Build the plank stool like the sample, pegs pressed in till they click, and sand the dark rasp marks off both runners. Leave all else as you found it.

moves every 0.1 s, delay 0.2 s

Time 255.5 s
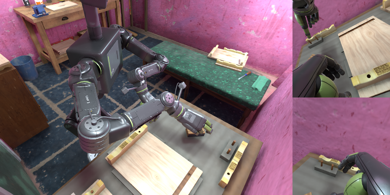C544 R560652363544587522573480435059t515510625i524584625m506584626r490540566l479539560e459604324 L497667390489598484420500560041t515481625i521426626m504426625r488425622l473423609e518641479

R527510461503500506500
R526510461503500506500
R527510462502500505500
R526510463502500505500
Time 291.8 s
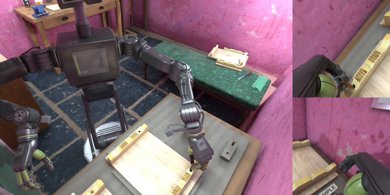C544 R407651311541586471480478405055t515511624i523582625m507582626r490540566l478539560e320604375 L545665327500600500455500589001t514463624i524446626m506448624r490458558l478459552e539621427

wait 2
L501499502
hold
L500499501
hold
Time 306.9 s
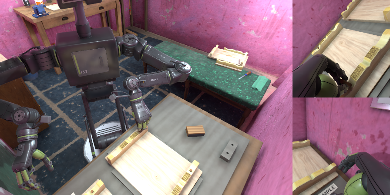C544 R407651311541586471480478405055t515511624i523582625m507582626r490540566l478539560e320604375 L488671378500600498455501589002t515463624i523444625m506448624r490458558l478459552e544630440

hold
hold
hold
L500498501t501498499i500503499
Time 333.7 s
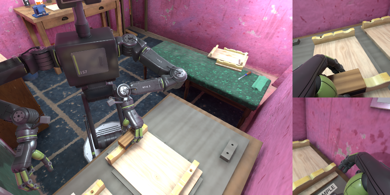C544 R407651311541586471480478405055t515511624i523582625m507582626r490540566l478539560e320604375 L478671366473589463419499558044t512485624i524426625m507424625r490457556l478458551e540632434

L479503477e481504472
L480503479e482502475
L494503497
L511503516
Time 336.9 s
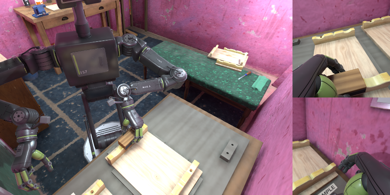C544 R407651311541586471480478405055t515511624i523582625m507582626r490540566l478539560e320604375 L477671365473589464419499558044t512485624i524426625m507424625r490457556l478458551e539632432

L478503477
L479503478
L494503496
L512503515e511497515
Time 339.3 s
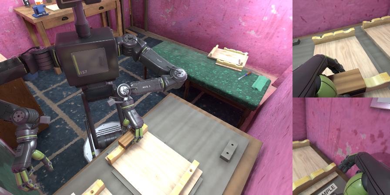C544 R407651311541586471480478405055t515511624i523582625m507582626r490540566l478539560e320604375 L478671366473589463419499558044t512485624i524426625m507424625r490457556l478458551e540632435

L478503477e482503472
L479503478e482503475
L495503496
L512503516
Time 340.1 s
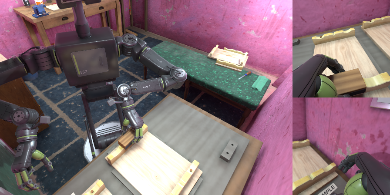C544 R407651311541586471480478405055t515511624i523582625m507582626r490540566l478539560e320604375 L479671366473589464419499558044t512485624i524426625m507424625r490457556l478458551e541632435

L524476512e517479525
L538485518e522479545
L543491521
L539493520
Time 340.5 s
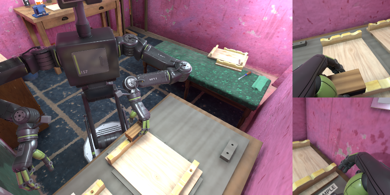C544 R407651311541586471480478405055t515511624i523582625m507582626r490540566l478539560e320604375 L488664372473589464419499558044t511484624i524426625m507424625r490457556l478458551e548624447

L531495516t503471494m499514495
L522496511
L512497505
hold
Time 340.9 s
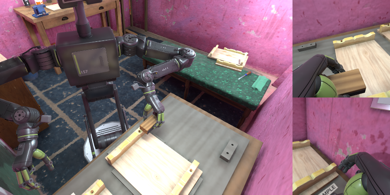C544 R407651311541586471480478405055t515511624i523582625m507582626r490540566l478539560e321604375 L504662379473589464419499558044t511485624i524426625m506424625r490457556l478458551e553619465

hold
L499499501
L502500501
L514504500500504500500
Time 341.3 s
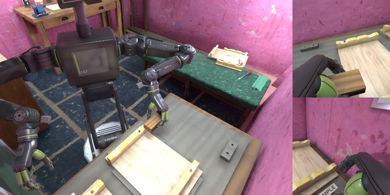C544 R407651311541587471480478405055t515511624i523582625m507582626r490540566l478539560e321604375 L506662379473589464419499558044t511485624i524427625m506424625r490457556l478458551e553618466

L528508497500509500500
L541512496500514501500
L548514496500516501500
L552514495500517500500
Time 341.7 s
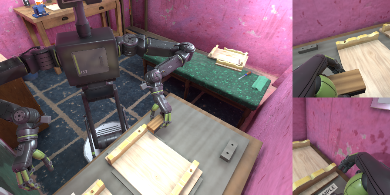C544 R407651311541586471480478405055t515511624i523582625m507582626r490540566l478539560e321604375 L514664378469589467424498565044t511485624i524427625m506424625r490457556l478458551e553615476

L551514494500517500500
L548514494500515501500
L544512495499514500500
L542511496499515500500
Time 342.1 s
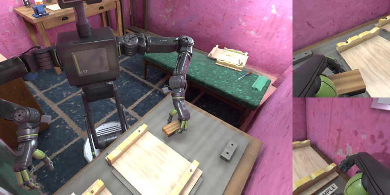C544 R407651311541586471480478405055t515511624i523582625m507582626r490540566l478539560e321604375 L532671376462589475441497580044t511485624i524427625m506424625r490457556l478458551e553613482

L541511496499515500500
L541511495499514500500
L541513494499514500500e500513469
L537515495499514500500
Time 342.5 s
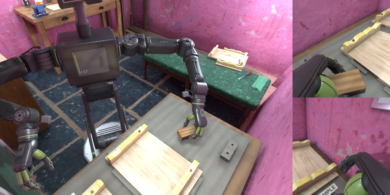C544 R407651311541587471480478405055t515511624i523582625m507582626r490540566l478539560e321604375 L552677374457589483458497591044t511485624i524427625m506424625r490457556l478458551e553615478

L526516496499510499500
L513518500t505471494
L504513501500501499500
L500508502
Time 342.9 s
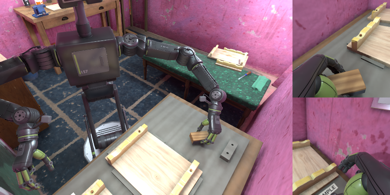C544 R408651311541587471480478405055t515511624i523582625m507582626r490540566l478539560e321604375 L568685371454589492476497597044t511485624i524427625m506424625r490457556l478458551e552623464

hold
hold
hold
hold
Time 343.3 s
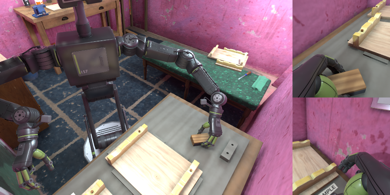C544 R407651311541586471480478405055t515511624i523582625m507582626r490540566l478539560e320604375 L568688372455589491476498597044t512485624i524426625m506425625r490457556l478458551e552624463

L500502501t502480497i499509498m500509498
Lt500495500i500502500m500502500
L500502502t500501500i500498500m500498500
Lt500503500i500496500m500496500
L499501502t500505500i500492500m500493500r500500501l500500501
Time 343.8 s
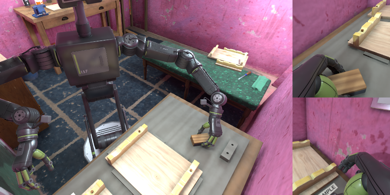C544 R407651311541586471480478405055t515511624i523582625m507582626r490540566l478539560e321604375 L568688371455589491476498597047t512486624i524426626m507424625r490457556l478458551e552624463

L499500502t501517499i500481500m500482500r500502505l500501503
Lt502514500m500486500l501503504
L499496501t502508500r500502509l501501504
L499486501t502500500r500501508l501500502
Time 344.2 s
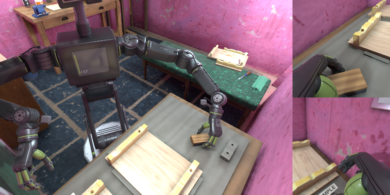C544 R407651311541587471480478405055t515511624i523582625m507582626r490540566l478539560e321604375 L569688372455589492476497597064t512494624i524415626m507414625r490458558l478459552e552624463

L499474501l500500502
L500467501m500499500r500500501
L500464502l500500502
L502461502r500500499
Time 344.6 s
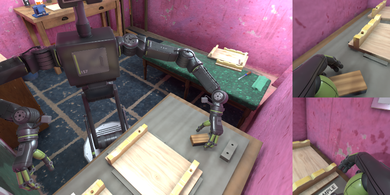C544 R407651311541587471480478405055t515511624i523582625m507582626r490540566l478539560e320604375 L569683372455589492476497597080t515501624i524405626m507406625r490460567l478460556e552622465

L503461502l501500502
L502467502
L501475501
L500485501l500500501
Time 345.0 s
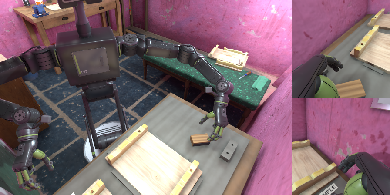C544 R407651311541587471480478405055t515511624i523582625m507582626r490540566l478539560e320604375 L570666372455589492476497597080t515501624i524405626m507406625r490460567l479461558e553616467

hold
hold
hold
hold
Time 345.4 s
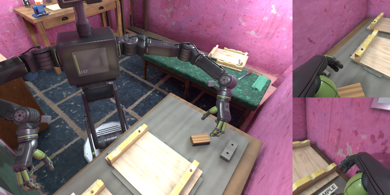C544 R407651311541587471480478405055t515511624i523582625m507582626r490540566l478539560e321604375 L571661372455589492476497597080t515501624i524405626m507406625r490460566l479461559e553615467

hold
L498498500
hold
hold
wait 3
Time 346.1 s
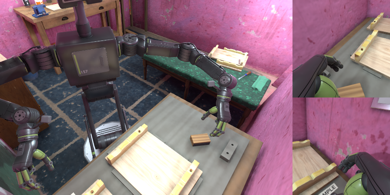C544 R407651311541587471480478405055t515511624i523582625m507582626r490540566l478539560e321604375 L570661372455589492476497597080t515501624i524405626m507406625r490460566l479461559e553615467

hold
hold
hold
hold
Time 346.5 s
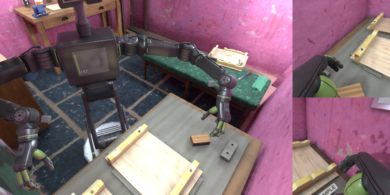C544 R407651311541587471480478405055t515511624i523582625m507582626r490540566l478539560e321604375 L570661372455589492476497597080t515501624i524405626m507406625r490460566l479461559e553615467

hold
hold
hold
hold
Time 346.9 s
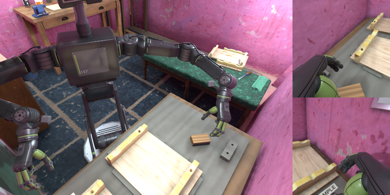C544 R407651311541587471480478405055t515511624i523582625m507582626r490540566l478539560e320604375 L570661372455589492476497597080t515501624i524405626m507406625r490460566l479461559e553615467

done
